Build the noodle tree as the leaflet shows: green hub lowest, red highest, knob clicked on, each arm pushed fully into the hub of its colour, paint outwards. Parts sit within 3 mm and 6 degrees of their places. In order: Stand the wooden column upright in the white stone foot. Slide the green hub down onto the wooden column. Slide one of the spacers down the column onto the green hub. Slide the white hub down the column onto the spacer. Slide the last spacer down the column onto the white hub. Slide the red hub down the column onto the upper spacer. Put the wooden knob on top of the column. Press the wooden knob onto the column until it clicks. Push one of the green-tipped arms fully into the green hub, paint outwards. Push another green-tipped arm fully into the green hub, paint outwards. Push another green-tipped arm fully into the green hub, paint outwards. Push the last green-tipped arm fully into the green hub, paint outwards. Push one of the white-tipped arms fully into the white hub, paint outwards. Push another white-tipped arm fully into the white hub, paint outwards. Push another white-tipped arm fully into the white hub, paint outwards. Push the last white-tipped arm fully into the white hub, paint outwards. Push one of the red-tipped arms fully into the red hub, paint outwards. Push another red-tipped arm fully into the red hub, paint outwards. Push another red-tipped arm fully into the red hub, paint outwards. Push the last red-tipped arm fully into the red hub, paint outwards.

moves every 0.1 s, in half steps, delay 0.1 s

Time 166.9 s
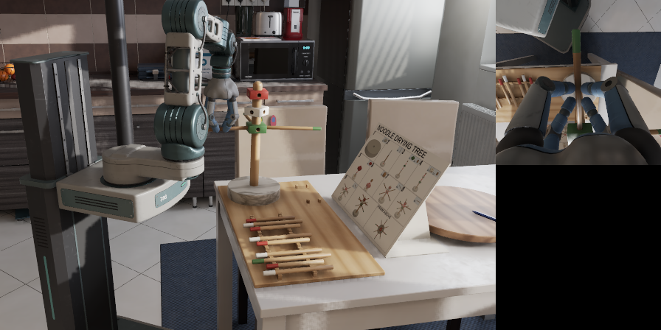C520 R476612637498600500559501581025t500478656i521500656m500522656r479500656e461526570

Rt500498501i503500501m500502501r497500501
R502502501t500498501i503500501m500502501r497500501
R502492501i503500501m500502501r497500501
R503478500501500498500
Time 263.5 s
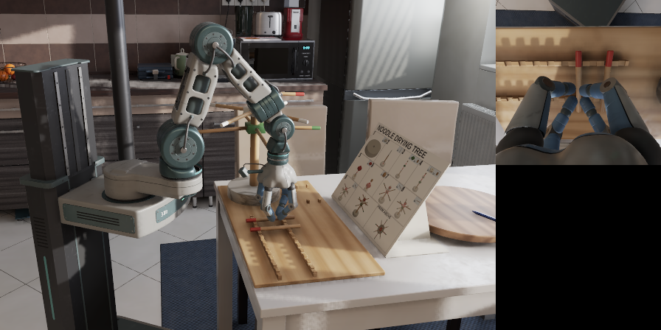C520 R518662574500600500556500583014t500481655i513500653m500515653r487500653e480541562

R502534501i510500504
R503526500
R503522500
Rm500501500
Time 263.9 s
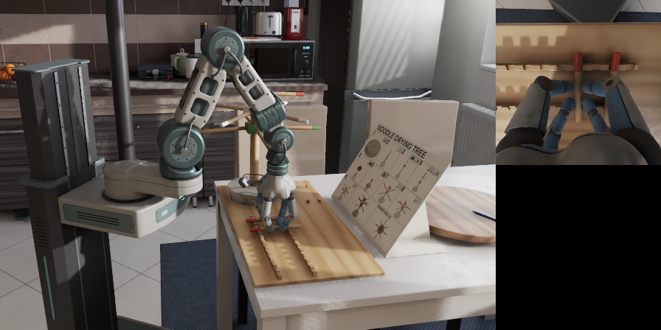C520 R518668574500600500556500583027t500476658i523500657m500523658r477500657e485543563

hold
R503504500
hold
Rt500505500i495500500m500495500r504500500
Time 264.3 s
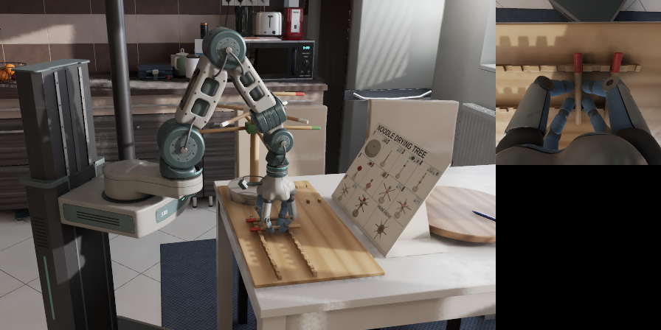C520 R518669574500600500556500583028t500476658i523500657m500523658r477500657e485543563

hold
Rt500506500i495500500m500495500r504500500
Rt500501500i499500500m500499500r504500500
Rt500504498i495500497m500494497r504500498
Rt500507496i489500494m500488494r510500495
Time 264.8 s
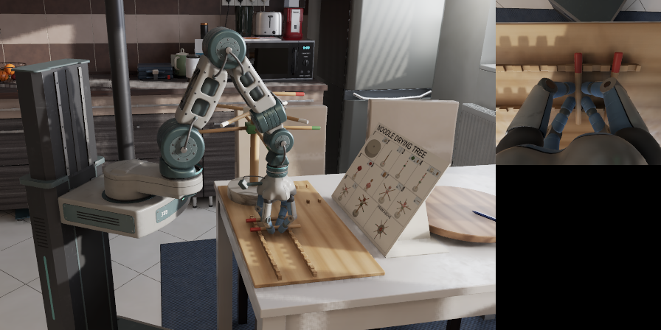C520 R518668574500600500556500583021t500480658i520500658m500520658r480500658e485543563

Rt500511494i484500491m500483491r514500492
Ri485500493m500485492
Rt500509496
hold
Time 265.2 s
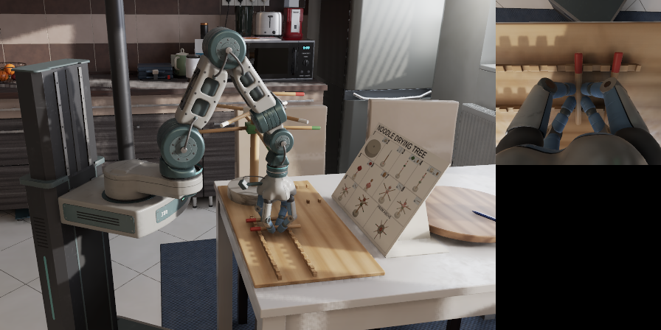C520 R518669574500600500556500583017t500482657i518500656m500518657r482500656e485543563

Rm500486493r512500494
hold
R503498500
R503488500
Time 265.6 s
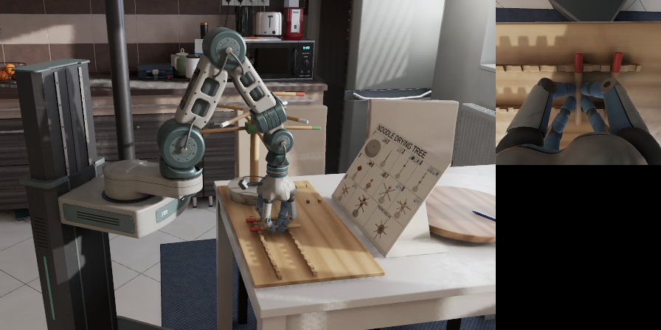C520 R518668574500600500556500583017t500482657i518500657m500518657r482500656e485543563

R503474500
R502450497
R499424492500504500500
R493398482500508500500
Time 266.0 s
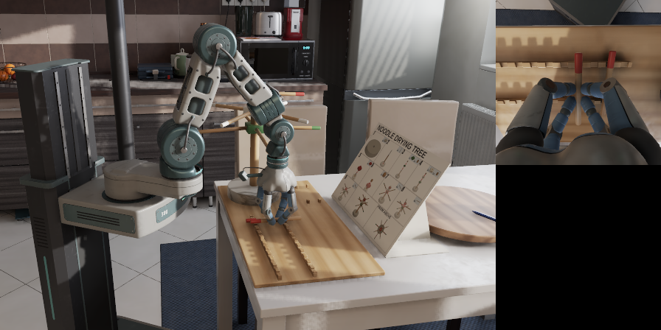C520 R518657573501600500557500582017t500482657i518500657m500518657r482500656e475539560

R488382479502512501500
R482376484500514503500
R479376495500514503500
R475376514499512502500e398508470
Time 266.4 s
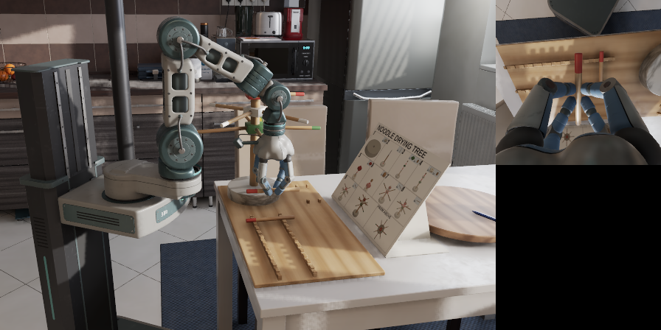C520 R514631570501600500564499577017t500482657i518500657m500518657r482500656e453537554

R470380530499510502500
R464390553500506503500
R463402574
R462416589
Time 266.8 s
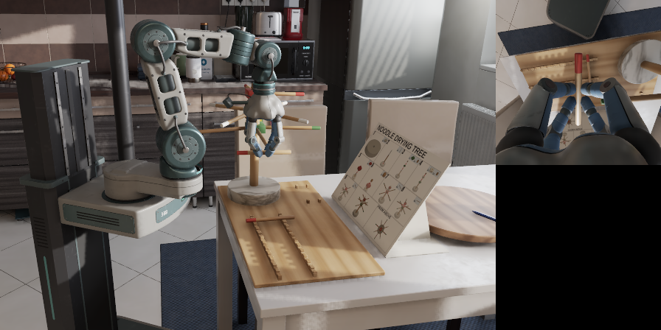C520 R506607581501600500568499573017t500482657i518500657m500518657r482500656e442539552

R462426599500502503500
R464432607500504503500
R463438612500504503500
R456448614
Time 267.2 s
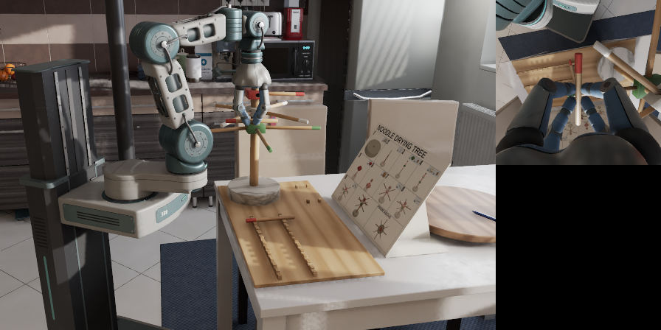C520 R497591602501600499570500572017t500482657i518500657m500518657r482500656e445539556

R446458611
R428470606502492501500
R418484596502484501500
R419496584500480503500
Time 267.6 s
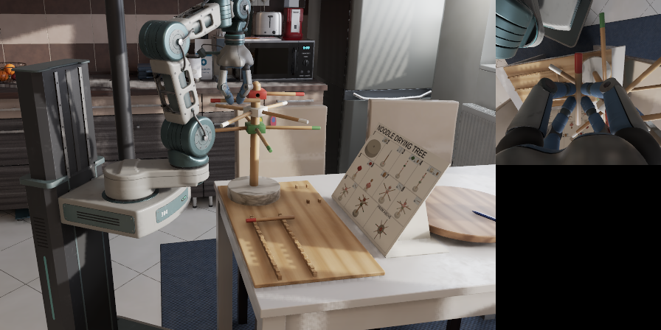C520 R483584624501600499566500575017t500482657i518500657m500518657r482500656e449539564

R434502570502480504500
R463504554503484502500
R492504539502490501500
R513504522502494501500
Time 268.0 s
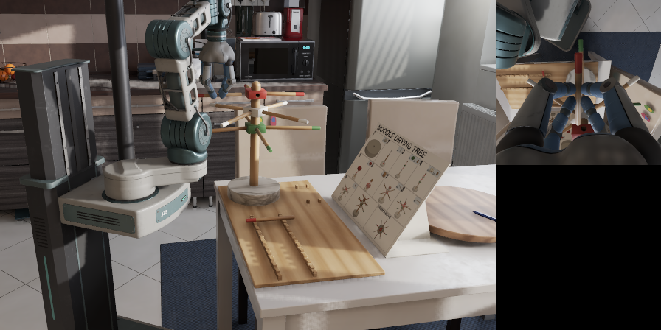C520 R473584636501600500557500582017t500482657i518500657m500518657r482500656e452539570

R522504511
R516504502
hold
hold
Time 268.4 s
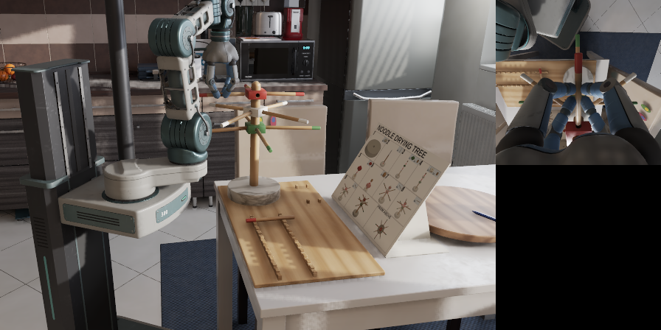C520 R476585637501600500556500583017t500482657i518500657m500518657r482500656e452538571

R504502501
hold
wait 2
R504502498499500502500
R508502499499498504500
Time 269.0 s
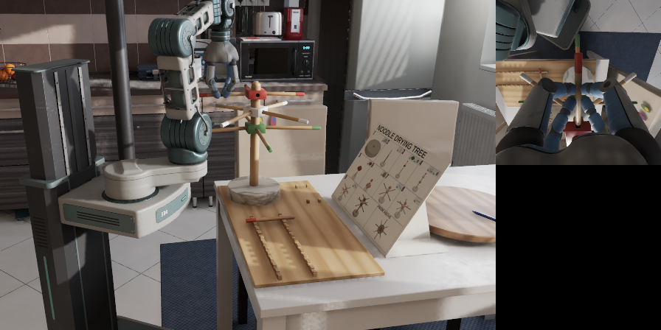C520 R476584637501600500556499583017t500482657i518500657m500518657r482500656e452538571

R513500499499496504500
R514502501
R516504502
R516504502
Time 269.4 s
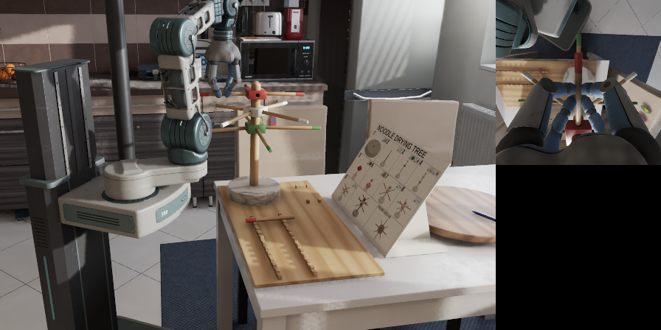C520 R478584637499600500555501584017t500482657i518500657m500518657r482500656e453538573

R516504502
R515504503
R515504503
R514502501i486500493m501487494
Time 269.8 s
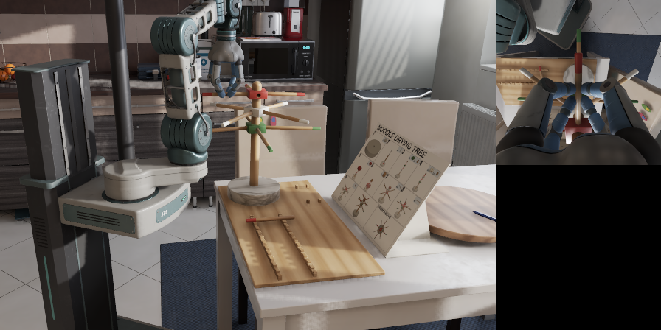C520 R480584638499600499555501584017t500482657i518500657m500518657r482500656e454537574

R514502501
R516504502
R515504503m501486494
Rm501486493
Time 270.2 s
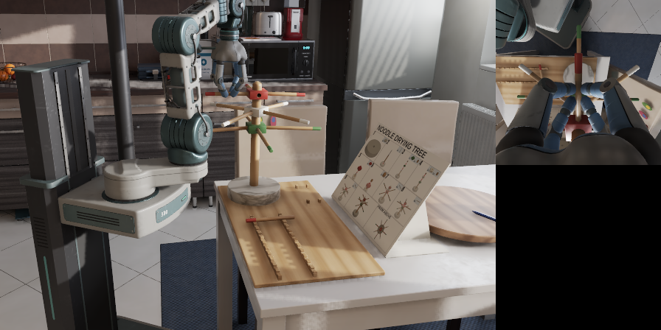C520 R483584638499600499555501584017t500482657i518500657m500518657r482500656e455537576

Rm501486493
Rm501487493
Rm501487493
Rt500505497i490500495m501491495r508500496
Rt500501499i498500499m500498499r502500499
Rt500498500i502500500m500502500r498500500
Rt500497500i504500500m500503500r497500500
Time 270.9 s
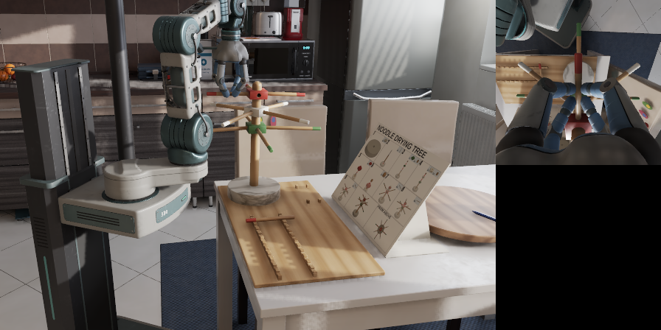C520 R483584638499600500555501584019t500481657i519500657m500519657r481500657e455537576

Rt500494500i506500500m500506500r494500500
Rt500494500i506500500m500507500r493500500
Rm500505500r495500500
Rr498500501
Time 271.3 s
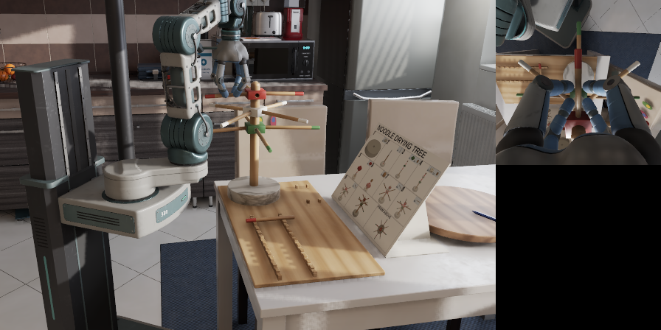C520 R483584638499600500555501584032t500474657i526500657m500526657r474500657e455537576

R503500500
R503490500501500498500
R504476498
R507464490
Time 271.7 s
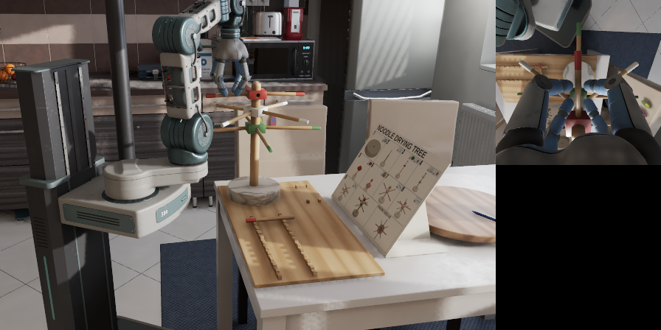C520 R483581638500600500555500584033t500474657i526500657m500526657r474500657e454537576

R514462478
R523478455
R534500430500502500500
R544524409
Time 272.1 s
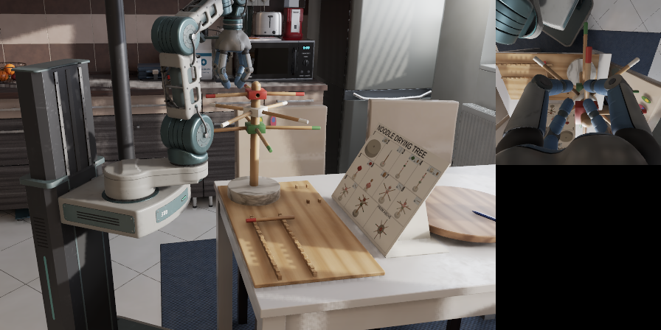C520 R487576629500600500555500583033t500474657i526500657m500526657r474500657e454537571

R553542397500502500500
R555554394499502502500
R556560397499504502500
R554564399
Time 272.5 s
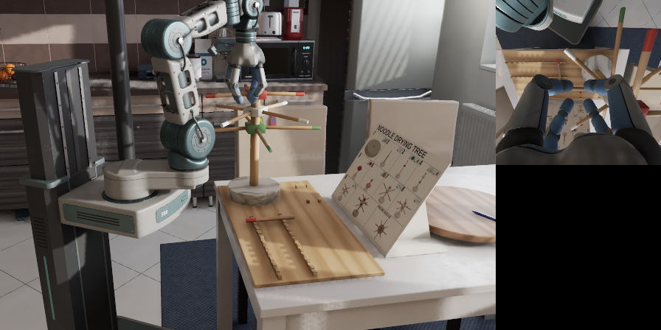C520 R498586607500600500557500582033t500474657i526500657m500526657r474500657e449538560

R552566399500504500500
R547570398e470502460
R546578400502504501500
R543586400m500499500
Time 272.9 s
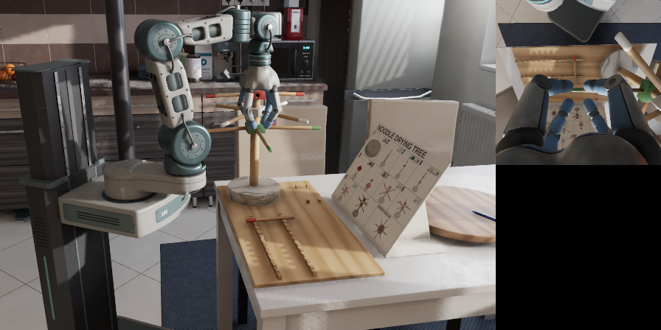C520 R507600586499600500559500581033t500474657i526500657m500527657r474500657e446538554

R540590418501500498500
R533594438506498499500
R529598454514498501500
R524602481525498503500
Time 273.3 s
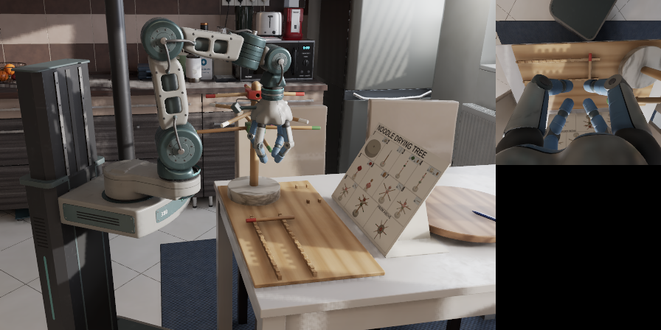C520 R513620572498600506558496581033t500474657i526500657m500526657r474500657e451537551

R519602504529498504500
R516600529525496503500
R511598545517496500500
R505594554510498500500
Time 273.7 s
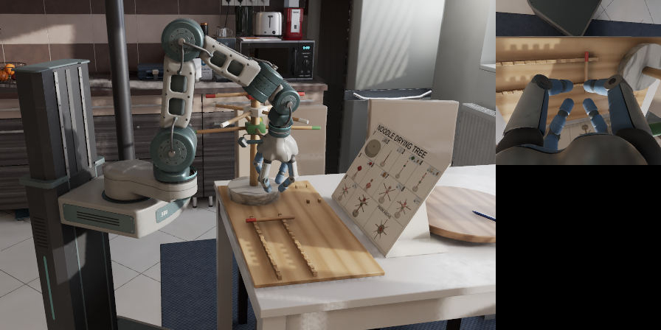C520 R516640577495597523557484581033t500474657i526500657m500526657r474500657e466538551

R502586548
R502564534501498498500
R503540517
R501520506
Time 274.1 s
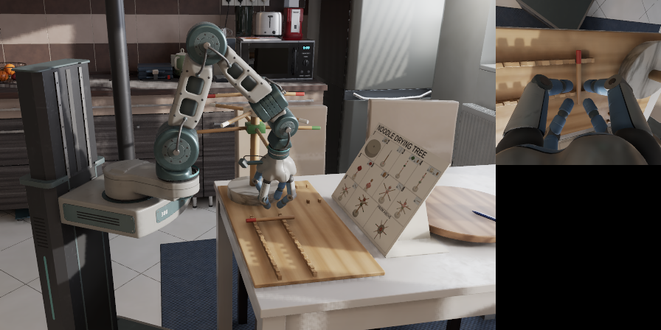C520 R516654584495597525556482581033t500474657i526500657m500526657r474500657e476540554

R503508502
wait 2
Rt500499500r501500500
Rt500503499i495500498m500495498r506500498
Rt500501500i499500500m500501500r501500500
Rt500503499i495500498m500495498r505500498
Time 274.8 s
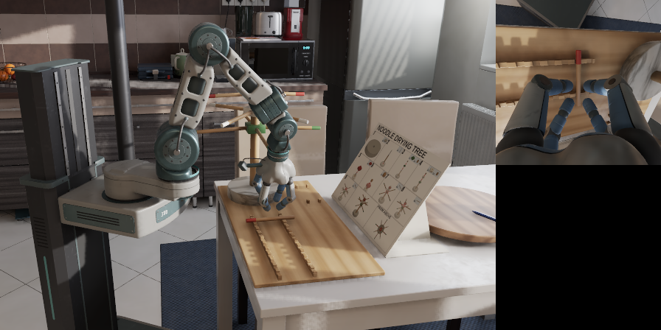C520 R516654584495597525556482581029t500475656i524500656m500523656r477500657e476540555

Rt500506498i491500496m500490496r510500496
Rt500499501i501500501m500501501r499500501
Rt500501500i498500500m500498500r503500499
Rt500497502i505500503m500505503r495500503
R503506500t500502499i497500499m500497499r503500499
